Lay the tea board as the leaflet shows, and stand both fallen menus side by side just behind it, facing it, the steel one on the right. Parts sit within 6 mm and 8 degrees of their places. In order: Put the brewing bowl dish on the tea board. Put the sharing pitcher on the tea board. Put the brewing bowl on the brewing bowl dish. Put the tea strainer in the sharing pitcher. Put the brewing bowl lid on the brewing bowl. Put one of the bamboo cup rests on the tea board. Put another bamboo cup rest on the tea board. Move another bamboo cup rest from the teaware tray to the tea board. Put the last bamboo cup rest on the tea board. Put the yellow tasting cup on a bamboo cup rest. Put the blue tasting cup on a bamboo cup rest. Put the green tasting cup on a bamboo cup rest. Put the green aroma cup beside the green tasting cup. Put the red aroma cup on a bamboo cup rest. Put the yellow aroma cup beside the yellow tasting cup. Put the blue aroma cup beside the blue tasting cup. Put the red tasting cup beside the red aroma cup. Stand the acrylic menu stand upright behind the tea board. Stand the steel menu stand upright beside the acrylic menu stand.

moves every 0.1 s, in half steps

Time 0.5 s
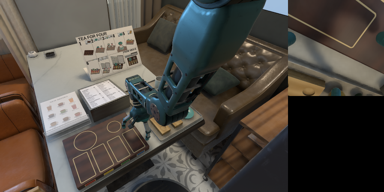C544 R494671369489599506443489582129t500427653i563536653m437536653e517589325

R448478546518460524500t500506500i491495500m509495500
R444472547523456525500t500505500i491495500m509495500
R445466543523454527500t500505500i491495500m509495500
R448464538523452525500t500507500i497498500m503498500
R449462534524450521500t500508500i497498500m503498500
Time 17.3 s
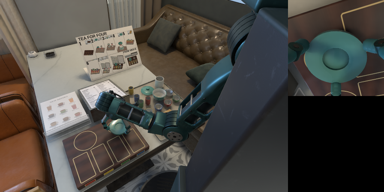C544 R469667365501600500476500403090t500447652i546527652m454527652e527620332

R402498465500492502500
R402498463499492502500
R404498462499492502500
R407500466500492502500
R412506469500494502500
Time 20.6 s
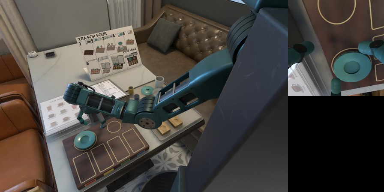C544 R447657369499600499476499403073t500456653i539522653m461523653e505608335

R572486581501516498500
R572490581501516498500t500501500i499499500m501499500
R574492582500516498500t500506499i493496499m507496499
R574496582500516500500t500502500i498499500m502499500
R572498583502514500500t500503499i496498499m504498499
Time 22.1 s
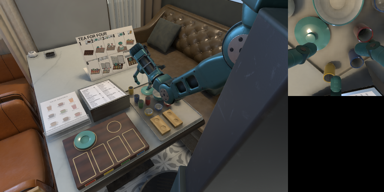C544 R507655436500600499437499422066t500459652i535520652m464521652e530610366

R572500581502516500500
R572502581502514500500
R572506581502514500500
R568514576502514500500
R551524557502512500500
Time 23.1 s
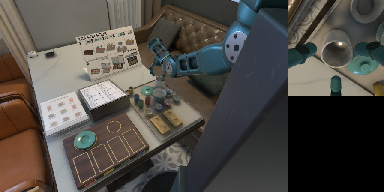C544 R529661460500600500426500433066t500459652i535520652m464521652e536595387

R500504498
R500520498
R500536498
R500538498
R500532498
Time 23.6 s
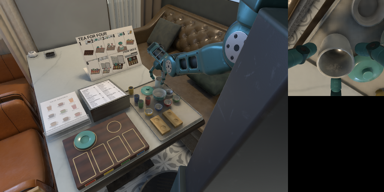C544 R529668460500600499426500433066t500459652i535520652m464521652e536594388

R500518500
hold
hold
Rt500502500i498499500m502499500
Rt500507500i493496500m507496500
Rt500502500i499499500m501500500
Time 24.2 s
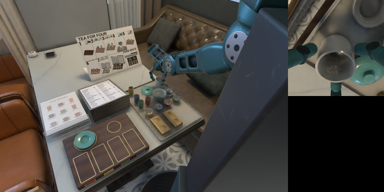C544 R529670460500600500426500433062t500461652i534519652m466520652e536593388

Rt500504499i495497499m505497499
Rt500508498i490494497m510494497
Rt500512498i485492496m515491496
Rt500510498
R500500500
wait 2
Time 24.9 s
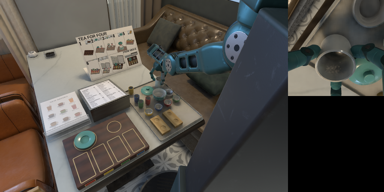C544 R529670460500600500426500433052t500465652i529517652m470517652e536593388

R494474493
R487446483500496500500
R469434460500490500500
R455436435500488500500
R443448421500486500500
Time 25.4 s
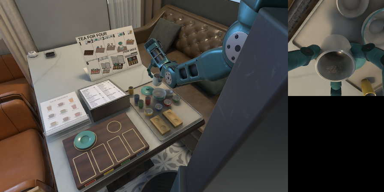C544 R524659454500600500429500430052t500465652i529517652m470517652e535603378

R438462417498484500500
R437474415498482500500
R435480413498482500500
R434486411498482499500
R434488411498482499500
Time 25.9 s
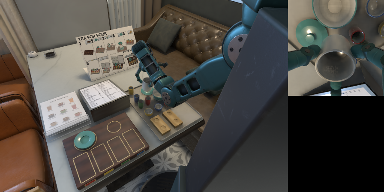C544 R506650428500600500442500419052t500465652i529517652m470517652e531612362

R434492411498482500500
R435494413500482500500
R435496413500484500500
R434498411498484500500
R434500411498482500500
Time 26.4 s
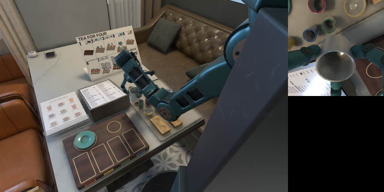C544 R488648404500600500456501410052t500465652i529517652m470517652e526616349

R434502411498482500500
R435506413498482500500
R435512413498482500500
R437522415498484500500
R443532421498486500500
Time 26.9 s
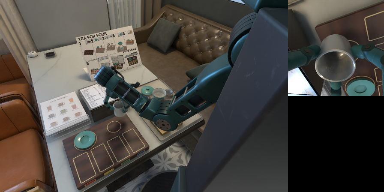C544 R470651380501600500472500404052t500465652i529517652m470517652e521617339

R459542444500488502500
R475544467500492502500
R490528486
hold
hold
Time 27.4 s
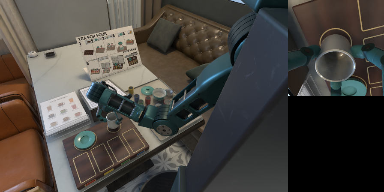C544 R463660372500600500477500403052t500465652i529517652m470517652e521617335

hold
R500508500
R498516499
R498516499
R500514500t500507498i491495497m509494497
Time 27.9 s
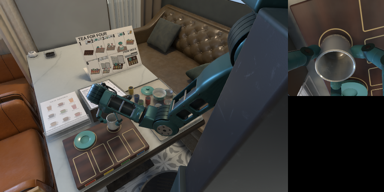C544 R463662371500600500477500403052t500465652i529517652m470517652e521617335

Rt500502499i497498499m503498499
Rt500499500i501500500m499500500
Rt500499500i501501500m499501500
Rt500498500i502501500m499501500
Rt500498500i502501500m498501500
Rt500497500i502501500m498501500
Rt500499500m498501500
Rt500499500i502501500
Rt500499500i502501500m499501500
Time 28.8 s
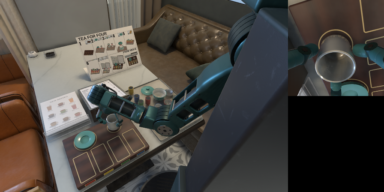C544 R463663371500600500477500403061t500461652i533519652m466519652e521617335

hold
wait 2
R500470500
R505444505500502500500t500496500i503502500m497502500
R527446526500512500500t500491500i508505500m492505500
R554462550500524500500t500486500i513507500m487507500
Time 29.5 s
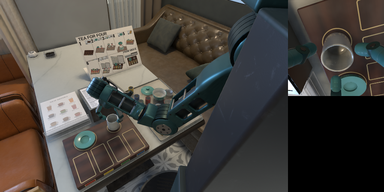C544 R466654374500600500474500404069t500457652i537521652m463521652e521617336

R575480568500532498500t500488500
R581494575500536498500i507504500m493504500
R583500574500536500500
R581500575500536500500
R581500575500536498500
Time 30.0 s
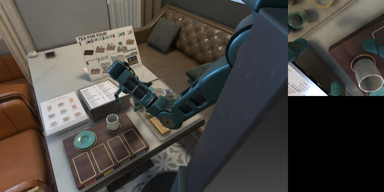C544 R485652391499600500447499415092t500445652i547527652m453527652e528618344

R581500575500536498500
R581502575502534500500
R581504575502534500500
R581508575501536498500
R581512575501536498500
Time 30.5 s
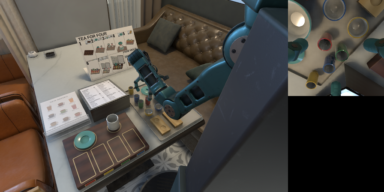C544 R509653414500600499420499440093t500445652i547527652m453527652e533617354

R578520573500534500500
R572530566500532500500
R553540548501524498500
R532544529501514498500
R514528513502506500500
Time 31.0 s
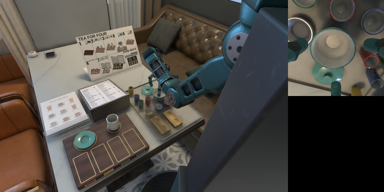C544 R526662429500600499407500462093t500445652i547527652m453527652e538614364

hold
R500500498
hold
R500504500
R500520500
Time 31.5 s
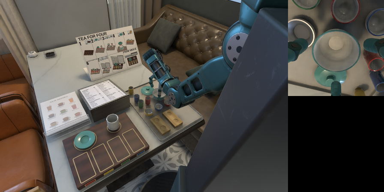C544 R526663429500600500407500463093t500445652i547527652m453527652e538614364

R500534498
R500538498
R500534500
R500520500
hold
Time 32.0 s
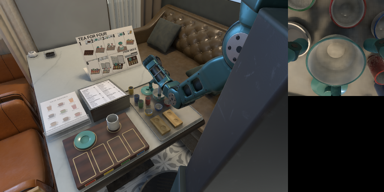C544 R526672429500600500407500463093t500445652i547527652m453527652e538614363

hold
Rt500504500i497498500m503498500
Rt500509500i492496500m507496500
Rt500512500i489494500m511494500
Rt500503500i496497500m504497500
Rt500506500i492496499m509495499
Rt500510499i487493498m514492498
Rm515492497
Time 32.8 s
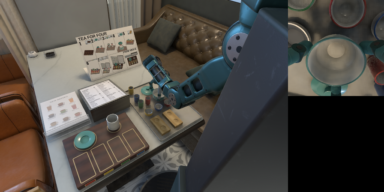C544 R526672429500600500407500463078t500453652i540523652m459524652e538614363

Rt500510498i487492497
hold
hold
R492470502i487493498
R482440502500498500500
R458424504500492500500
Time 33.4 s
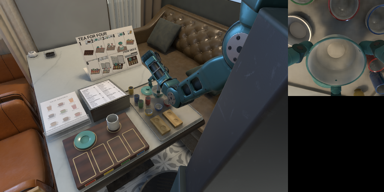C544 R523663429500600500408500462077t500453652i540523652m459524652e537613364

R435426502500488500500
R416438501500488500500
R406452497500486500500
R403462491500484500500
R401470484500484500500
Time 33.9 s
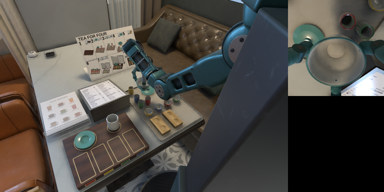C544 R499649429500600500414500449077t500453652i540523652m459524652e525606368

R399476476498486500500
R400480470498486500500
R402486463500484502500
R404488456500484502500
R409490449500484502500
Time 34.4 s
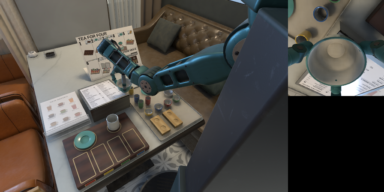C544 R472645419500600500422500438077t500453652i540523652m459524652e510598366

R413492441500484500500
R418494436500486500500
R420494429500486502500
R429498423499484502500
R434498418498484500500
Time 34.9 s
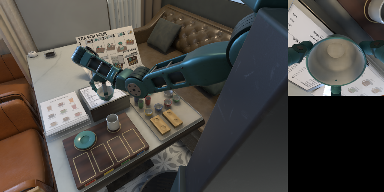C544 R451644400500600500432500427077t500453652i540523652m459524652e498592357

R439500414500486500500
R445502411500486500500
R452504407500484500500
R457508404498484500500
R465514402499484502500
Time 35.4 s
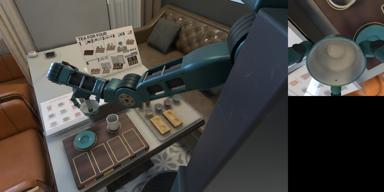C544 R437646374500600500443500418077t500453652i540523652m459524652e491591344

R471520402500484502500
R476534405500486500500
R480544414498488500500
R489552439498492500500
R496550466500496500500
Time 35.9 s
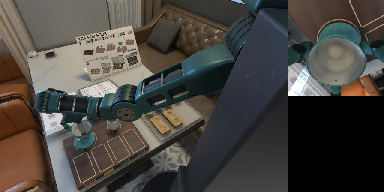C544 R432657353500600500452500412077t500453652i540523652m459524652e489591331

R499530486
hold
R500500500
hold
R500502500
R500510502
